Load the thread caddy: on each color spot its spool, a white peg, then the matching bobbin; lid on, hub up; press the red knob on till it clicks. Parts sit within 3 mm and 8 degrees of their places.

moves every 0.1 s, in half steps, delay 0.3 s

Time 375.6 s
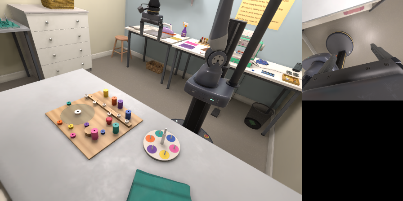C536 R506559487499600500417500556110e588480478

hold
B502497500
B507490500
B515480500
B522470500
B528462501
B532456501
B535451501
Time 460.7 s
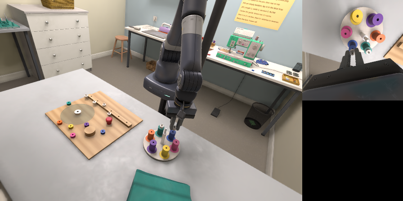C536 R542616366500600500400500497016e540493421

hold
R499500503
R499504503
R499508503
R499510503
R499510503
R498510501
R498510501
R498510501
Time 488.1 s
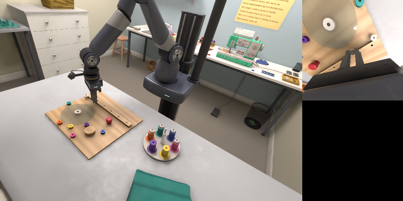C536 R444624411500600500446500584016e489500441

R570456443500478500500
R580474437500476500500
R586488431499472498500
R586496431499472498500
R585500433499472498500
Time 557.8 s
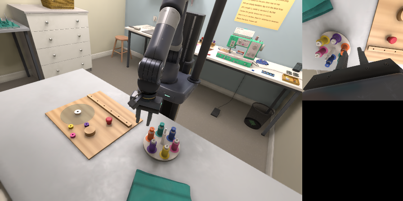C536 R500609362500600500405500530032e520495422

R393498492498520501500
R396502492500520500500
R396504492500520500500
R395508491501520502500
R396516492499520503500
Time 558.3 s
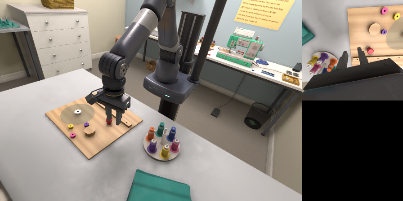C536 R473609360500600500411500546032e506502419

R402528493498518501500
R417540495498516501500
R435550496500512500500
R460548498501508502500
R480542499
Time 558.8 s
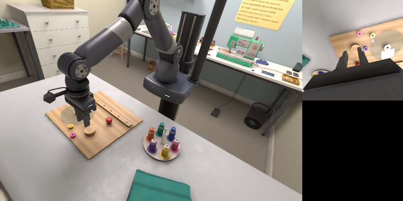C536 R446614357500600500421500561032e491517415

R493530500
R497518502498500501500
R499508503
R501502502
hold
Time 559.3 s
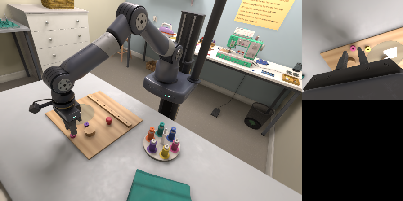C536 R438625356500600501424499565032e486525412

hold
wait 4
R503498501
hold
hold
hold
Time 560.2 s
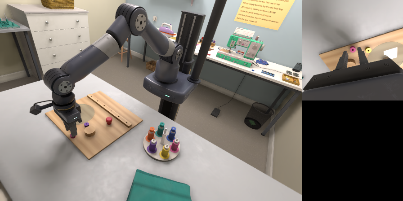C536 R438626356500600500424500565032e486525412

R499510503
R499520506
R499524506
R501522504
R501518502
R501510502500500500482
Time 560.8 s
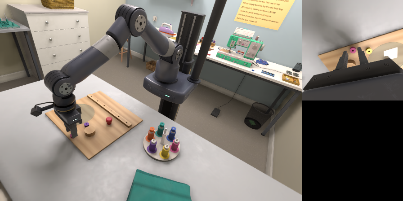C536 R438630357500600500424500565032e485527412

R500504500
hold
R501500502
hold
R501500502500500500494
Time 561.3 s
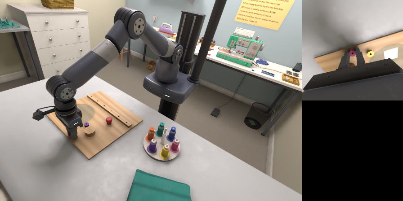C536 R438632357500600500424500565019e485529411

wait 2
R501490502
R501478502
R504458502
R508442502500498500500
R524426501500496500500
R540420499500492500500
R562428499500488500500
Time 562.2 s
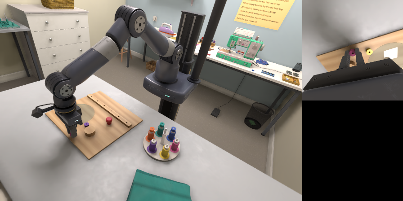C536 R438627357500600500424500565019e487524413

R581440499500484500500
R593454498500480500500
R597466498501480497500
R602476497501480497500
R604486498500480500500
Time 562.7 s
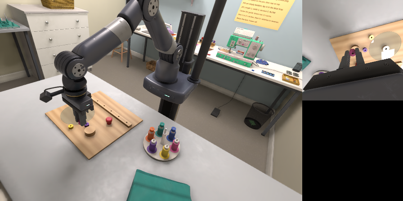C536 R454608356499600500418499557019e499508417

R605492499500478500500
R603496499499478498500
R604498498499478498500
R607498498500478500500
R605498499502480499500
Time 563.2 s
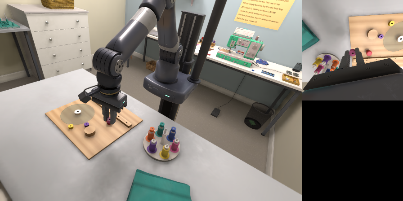C536 R482604355499600500408499539019e514499420

R604498498501480497500
R603498499499478498500
R603498499499478498500
R603500499500480500500
R602504497500480500500
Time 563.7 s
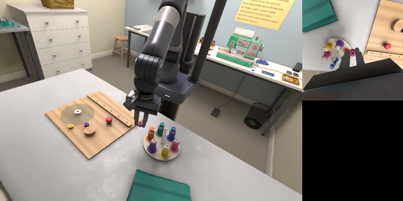C536 R511604354500600500402500520019e527494421

R593516498499480498500
R579526500499484498500
R557532498499488498500
R533536499502492499500
R514530500
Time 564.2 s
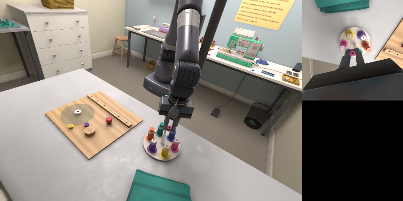C536 R537606353500600500400500501019e539495419

R504520502
R499508503
R499502503
hold
hold
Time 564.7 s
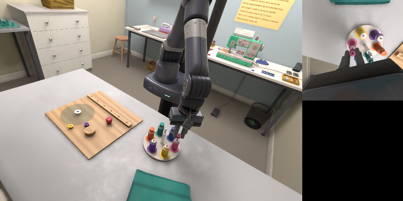C536 R544614353500600501400500496019e541498415

hold
hold
hold
R497498502
hold
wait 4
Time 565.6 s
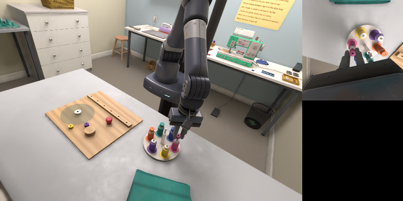C536 R544614353500600500400500496019e541498415

hold
R500502500
R500506500
R501508497
R500508500
R499508503
R499510503
R498510501
R498510501
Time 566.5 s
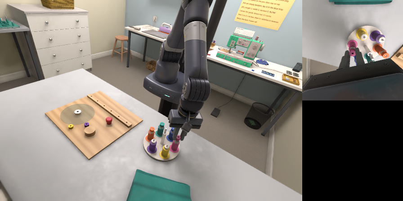C536 R544616352500600501400500496019e541499413

R499508503
R499506503
hold
hold
R498498501
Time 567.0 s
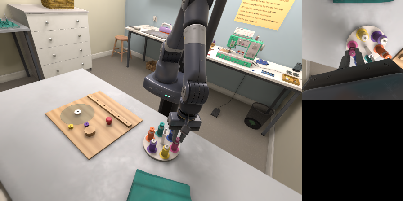C536 R544619352500600500400500496019e541500412

hold
hold
hold
R499500503500500500513
hold
hold
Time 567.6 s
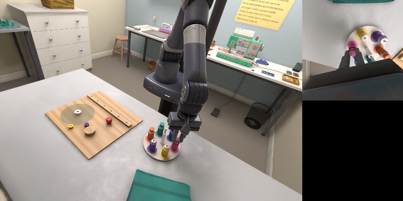C536 R544619352500600500400500496019e541500412

hold
hold
R499490503
R499482503
R493466504
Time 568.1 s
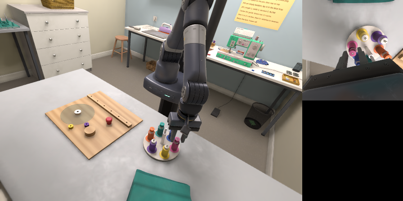C536 R544619352500600501400500496032e541500412

R484450506497498499500
R461442509497494499500
R435448514500492500500
R415464521502490499500
R403482524500488500500
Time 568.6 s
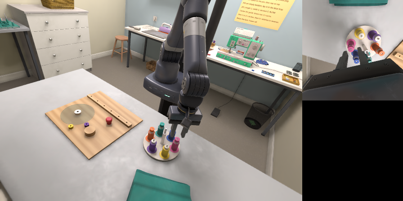C536 R540609353500600499400500494032e539495418

R394494525500486500500
R394498525500486500500
R394498525501488502500
R394498525501488502500
R394500525500486500500
